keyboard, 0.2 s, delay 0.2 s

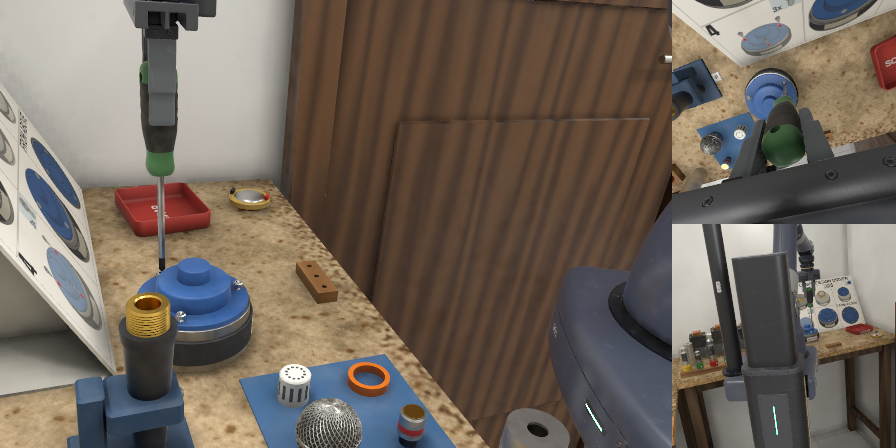R -137 165 563, 0 100 0, -35 0 94, 32. Camera 392, 5 42 90, 99 -11 0

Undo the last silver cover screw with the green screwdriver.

> a1 w1 e25 x9
